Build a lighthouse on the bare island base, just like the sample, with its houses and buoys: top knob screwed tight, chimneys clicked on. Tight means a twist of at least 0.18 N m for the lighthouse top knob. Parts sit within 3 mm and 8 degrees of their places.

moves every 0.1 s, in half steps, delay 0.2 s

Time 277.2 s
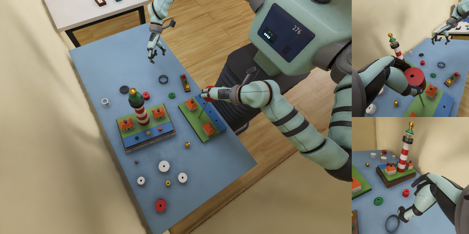C567 R488657395533590471434500425041t512503598i512576599m505536562e527599485 L543637334495587549600501508047t513490605i518431605m503430605e623610264

L504576500
L504574500
L502576500
L502576500
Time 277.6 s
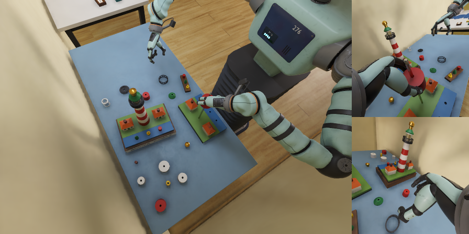C567 R488657395533590471434500425041t512503598i512576599m505536562e527599485 L543654334496587550600500508047t512491605i518431605m504430605e626620266

L504576500
L504576500
L502574500
L502574500
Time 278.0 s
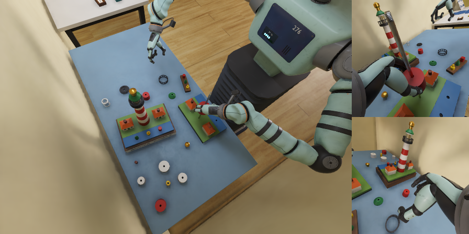C567 R488657395533590471434500425041t512503598i512576599m505536562e527599485 L543674334496587550600500508047t512491605i518431605m504430605e630633272

L504572498
L504560498
L502544500
L502528500t503471494m500512498
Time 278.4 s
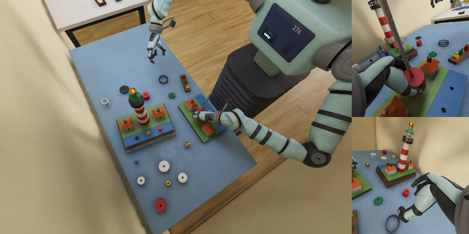C567 R488657395533590471434500425041t512503598i512576599m505536562e527599485 L543690334496587550600500508047t512490604i518431605m504430605e631640277

L504518498
L502508500
hold
hold
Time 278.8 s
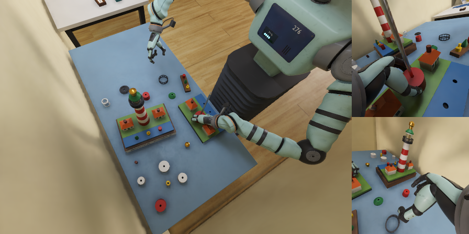C567 R488657395533590471434500425041t512503598i512576599m505536562e527599485 L543696334495587550600501508047t512491605i518431605m504430605e632642278

L502498500t501485498i499509499m500506499
Lt499500500i500501500m500501500
Lt500501500i500499500m500499500
Lt500501500i500498500m500498500
Lt500501500i500498500m500498500
Lt500502500i500498500m500497500
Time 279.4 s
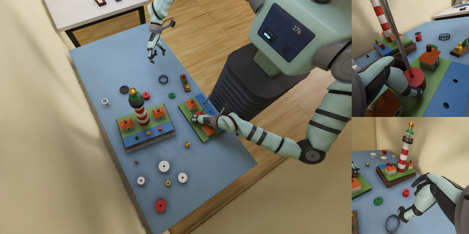C567 R487658395533590471434500425041t512503598i512576599m505536562e526599485 L543697334495587549600501508051t512493605i518430605m504429605e631642278

Lt500509500i500492500m500492500
R506500500t500501498i500499499 L502494498t500511500i500489500m500489500
R518510503502498502500t500504500i500496500 L502480492t500508500i500492500m500493500
R534522508504494504500t500501498i500498497 L503464484t500503500
R553538514506492506500t500502499i500499500 L505448476
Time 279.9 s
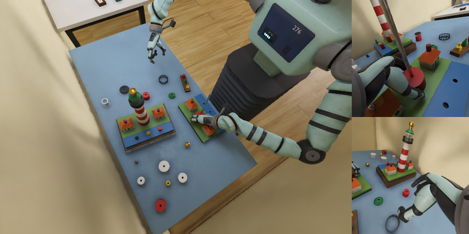C567 R488658395533590471434500425040t513503598i512576598m505536562e527599485 L543697334495587549600501508067t512501605i518421606m504421605e632642278

R569550519508490508500t501503500i501497500m500500499 L508438466t500498500i500501500m500501500
R575554519508490510500t500502496i500496495m500500501 L512438453t501496501i500503501
R575558519508490510500t500503495i500497494 L519444439500498500500t500499500i500502500m500502500
R575558519508488508500t500502495i500498495m500500501 L528450423498494500500t500497500i500502500
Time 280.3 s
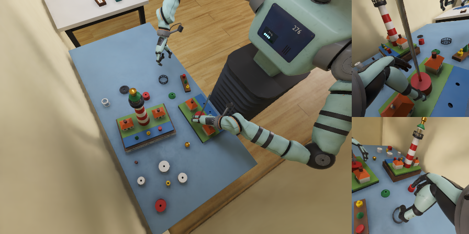C567 R498666398530593477439500421036t513506596i513573598m505536562e529599488 L544686329495587549600501509073t512503605i518418605m504418605e633635273

R573556517506488508500t500503497i500497498 L534456411496492498500t500490501i499506500m500503500
R561556515506492508500t500504499i500496500 L536460408498492498500t500500499i500499500m500501500
R546554512504494506500i500499500 L538460406498494500500t500495500i500503500m500503500
R526546507i500497500m500500499 L538460406496494500500t500504499i500499499m500501500
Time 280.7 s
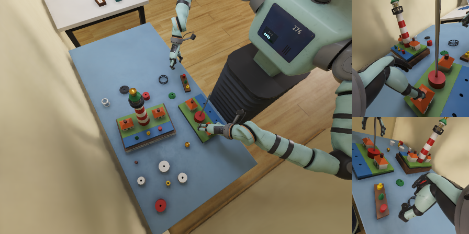C567 R514680403525596484445500416030t513510591i513568591m505536563e533603492 L549676312493588547599501513065t513499605i518422606m504420605e641622264

R510532502502498502500i500499500 L536460408496492498500t500498500i500502500m500502500
R504516500t500501499i500498499 L536460408498492498500t500492500i500505500m500504500
Rt501504499i501496499m500500498 L536460408498492500500t500500499i500501500m500502500
Rt500501500i500499500m500500501 L534464413498494500500t500499500i500502500m500501500
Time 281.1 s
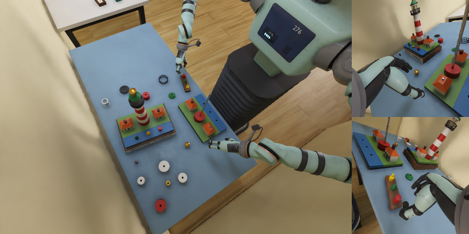C567 R520690405522597486448500415025t513513591i513565592m505536562e537611492 L557667291491589545598500518062t513497605i518424605m504422605e653606260

R502496502i500501500m500500501 L531468423498494498500t500504500i500498500
Rt500499500 L525474443498494498500
Ri500501500 L516482465
L507490482
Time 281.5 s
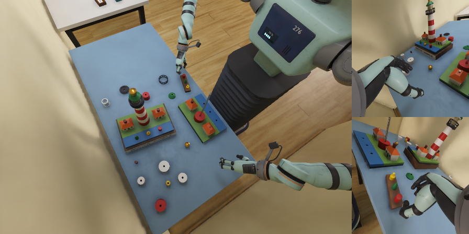C567 R520691405522597486448500415023t513515591i514564591m505536562e537612492 L565660272489590543597500524057t512495605i518426606m504425605e662597260

hold
hold
L502498502
hold
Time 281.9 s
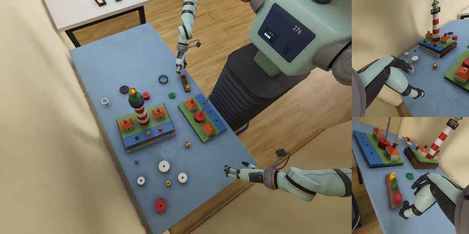C567 R520691405522597487448500415024t513514590i513565591m505536562e537612492 L567658267489590543597500525059t513497605i518425606m504425605e663596260

hold
hold
L502498502
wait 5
Rt500499501i499501502
Rt501496506i499506508
Rt501488513i499515513
Rt500482512i500521509
Rt499481506i501515504
Rt500488501i501505501
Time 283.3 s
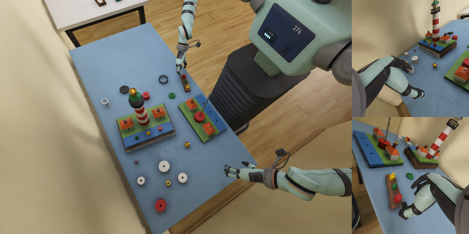C567 R520691405522597487448500415033t514509597i512573600m505536562e537612492 L567658267489590543597500525059t513497605i518425606m504425605e663596260

Rt499494500
Ri500501500
Rt499498500
R504502500t500508501i500491501
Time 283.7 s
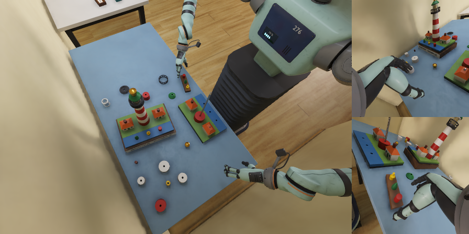C567 R520691405522597487448500415058t513491604i513586604m505536562e537612492 L567658267489590543597500525059t513497605i518425606m504425605e663596260

R506512498t500513501i500484501
R508518496t500513501i500486501
R510520494t500511500i500489500
R510520496t500511500i500488500
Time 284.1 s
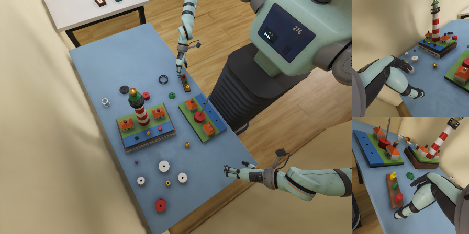C567 R521693404522597486448500415044t513500605i513576605m505536562e537615492 L567658267489590543597500525059t513497605i518425606m504425605e663596260

R510520496t500512500i500489500
R508516498t500510500i500488500
R504508500t500509500i500487500
R502502500t500509500i500494500
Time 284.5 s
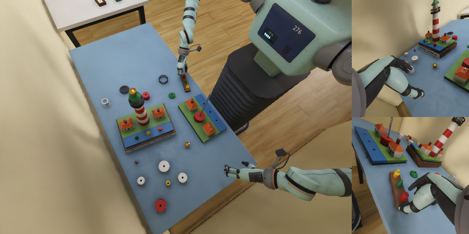C567 R523698403522597486448500414024t513513605i513562606m505536562e539620491 L567658267489590543597500525059t513497605i518425606m504425605e663596260

Rt500511500i500494500
Rt500503499i501494499
Rt500501500i500497500
Rt500503499i500496499
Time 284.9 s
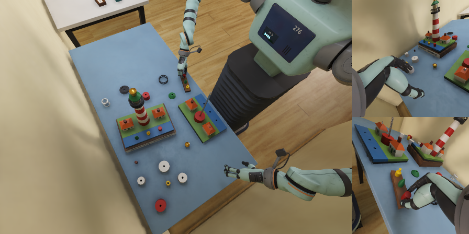C567 R523699403522597487448500415010t513522605i513553606m505536562e539620491 L567658267489590543597500525059t513497605i518425606m504425605e663596260

Rt501510498i501493498m500500498
Rt501514496i502489496m500500497
Rt501514496i502488496
Ri502487495m500500497
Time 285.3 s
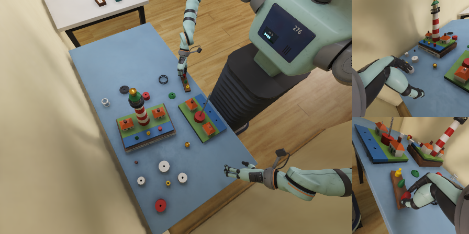C567 R523699403522597487448500415007t513524605i513551606m505536562e539620491 L567658267489590543597500525059t513497605i518425606m504425605e663596260

hold
Rm500500497
Ri502488496
hold
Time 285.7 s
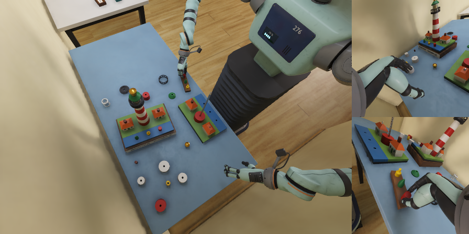C567 R523699403522597487448500415006t513525604i513550605m505537558e539620491 L567658267489590543597500525059t513497605i518425606m504425605e663596260

R502484502m500500497
R502468502
R502452498
R506440490
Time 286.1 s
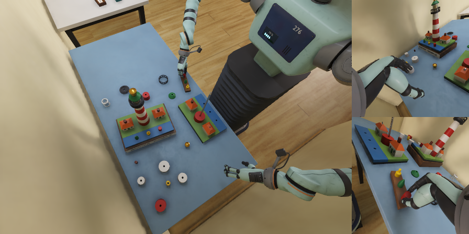C567 R523698403522597487448500414006t513525604i513550605m505537556e539619491 L567658267489590543597500525059t513497605i518425606m504425605e663596260

R522448465m500501499
R537464438
R543482424e490566459
R546496420e492578448
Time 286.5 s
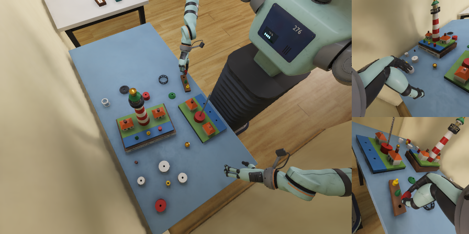C567 R525687399522597487448500415006t513525604i513550605m505537554e538616492 L567658267489590543597500525059t513497605i518425606m504425605e663596260

R548502418e497586438
R550504416498500502500e501584428
R552504414
R550504416
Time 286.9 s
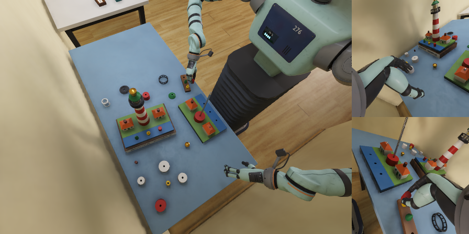C567 R537686379522597487448500415006t513525604i513550605m506538553e537637477 L567658267489590543597500525059t513497605i518425606m504425605e663596260

R545512424
R539518438
R524522461
R511526484
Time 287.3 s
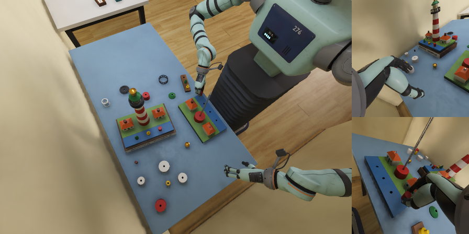C567 R546689363521597486448499415006t513525604i513550605m506538553e539648463 L567658267489590543597500525059t513497605i518425606m504425605e663596260

R504516498
hold
hold
R500498502
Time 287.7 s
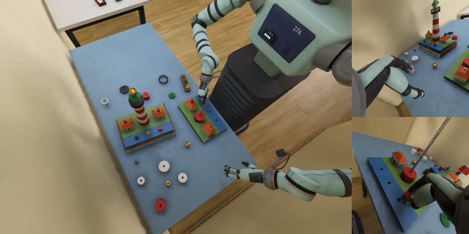C567 R549694358521597486448499415006t513525604i513550605m506538553e542653458 L567658267489590543597500525059t513497605i518425606m504425605e664596260

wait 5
R498498504
hold
hold
hold
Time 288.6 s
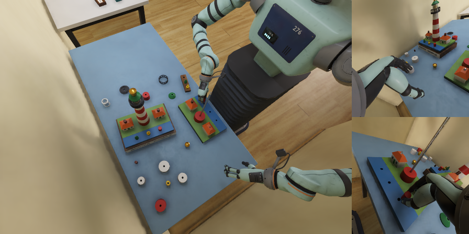C567 R549694358521597486448499415006t513525604i513550605m506538553e542653458 L567658267489590543597500525059t513497605i518425606m504425605e664596260

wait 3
R510502498
R516504495
R512504497
R506506498
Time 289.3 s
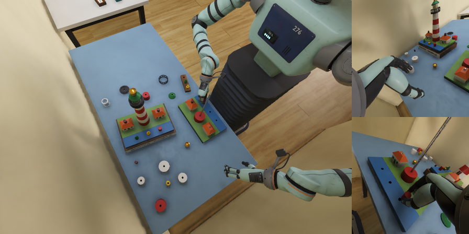C567 R550694357521597486448499415006t513525604i513550605m506538553e542653458 L567658267489590543597500525059t513497605i518425606m504425605e664596260

R502508502
R500510502
R500506502
hold
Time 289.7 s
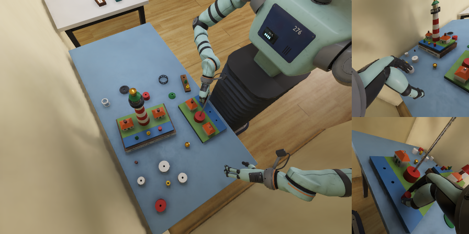C567 R551696357521597486448499415006t513525604i513550605m506538553e544655457 L567658267489590543597500525059t513497605i518425606m504425605e664596260

hold
R502502502
R502508502
hold
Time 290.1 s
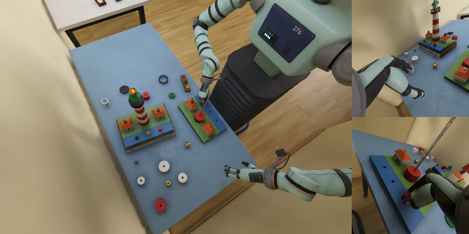C567 R551697357521597486448499415006t513525604i513550605m506538553e544655457 L567658267489590543597500525059t513497605i518425606m504425605e663596260

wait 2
R500500502t501506498i501494498
R500498502t500501500i500500501
Rt500499500i500501500
Rt500499500i500501500
Rt500498500i500502499
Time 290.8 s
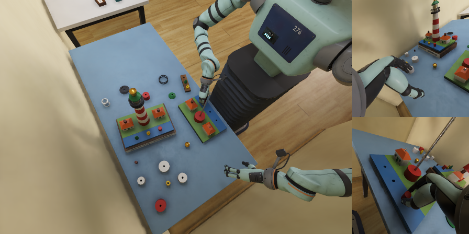C567 R551698357521597486448499415008t513524604i513552606m506538553e544655457 L567658267489590543597500525059t513497605i518425606m504425605e663596260

Rt500497500i500503500
Rt500492500i500510500m500500502
R500494504t500489500i500513500m500498504
R494478508t500493500m500499506
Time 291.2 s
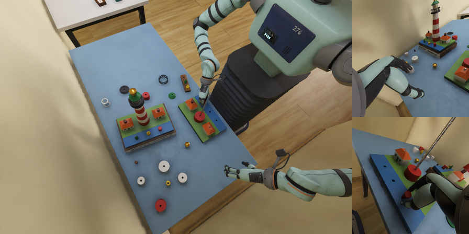C567 R551698357521597486448499415012t513521604i513554606m506538553e544655457 L567658267489590543597500525059t513497605i518425606m504425605e663596260

R487460511i500505500m500499506
R479450523500502500500m500500505
R470450535500506500500
R464466548500512500500
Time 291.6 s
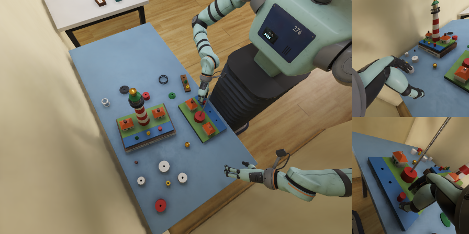C567 R548691359521597486447499415025t513513604i513566606m506536561e541652459 L567658266489590543597500525059t513497605i518425606m504425605e663596260

R461484562500518500500i500499500
R457490576500524498500e507462570
R450490586500526500500t500501500
R448490590502528500500
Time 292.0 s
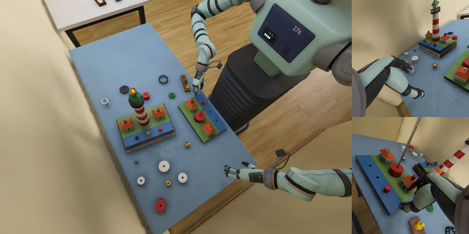C567 R540686370520597484439499421025t513513604i513565606m505536562e541647468 L567658267489590543597500525059t513497605i518425606m504425605e664596260

R448490592502528500500
R450498584500526500500
R457510572500522500500
R474522547500514500500
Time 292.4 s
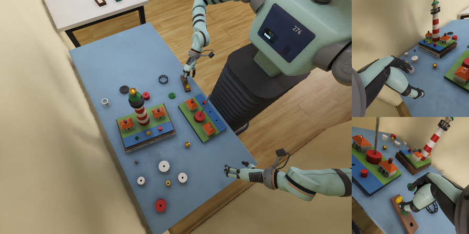C567 R529685389517597480424500436024t513514605i513565606m505536562e544636485 L567658267489590543597500525059t513497605i518425606m504425605e664596260

R491528520500508500500
R498518506
hold
hold
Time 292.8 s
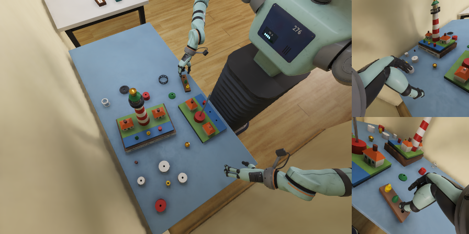C567 R523690397515596478418500443024t513514605i513565606m505536562e548631492 L567658267489590543597500525059t513497605i518425606m504425605e663596260

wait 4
R502498500
hold
R502496500
hold
hold
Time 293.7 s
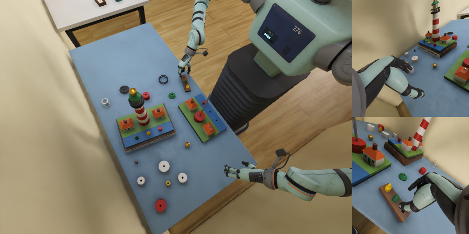C567 R523690397515597478418500443024t513514605i513565606m505536562e549632492 L567658267489590543597500525059t513497605i518425606m504425605e663596260

hold
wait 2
R504512496t500502500i500497500
R508526492t500506499i500493499m500500499
R510532490t500504500i500496500m500501500
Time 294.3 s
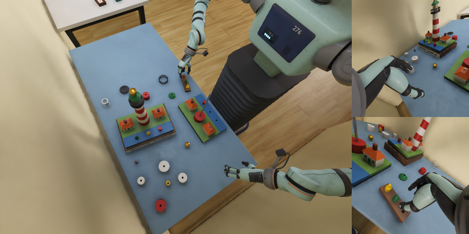C567 R523690397515597478418500443024t513514605i513565606m505536562e549632492 L567658267489590543597500525059t513497605i518425606m504425605e663596260

R510536490t500504500i500495499
R508530490t500500501i500499500m500500501
R508520492t500501500i500497500
R504512498t500506499i500493499m500500499
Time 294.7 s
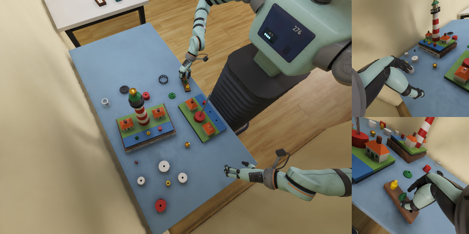C567 R525698395515596478418500443017t513519604i513559605m506537562e551638489 L567658267489590543597500525059t513497605i518425606m504425605e663596260

R502504502t500505500i500496500m499500500
R502500502t500504500i500496500
Rt500503500i500497500m500500501
Rt500504500i500496500
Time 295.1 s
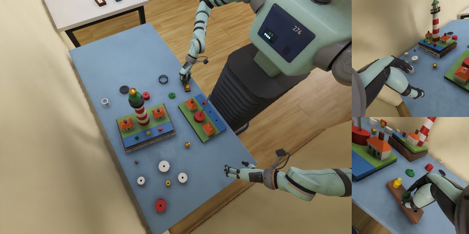C567 R526701394515596478418500443010t513523604i513554605m505536562e553641488 L567658267489590543597500525059t513497605i518425606m504425605e663596260

Ri500496500
Rt500502499i500498499
Rt500506498i501494498m500500498
Rt501511496i502490496m500500497
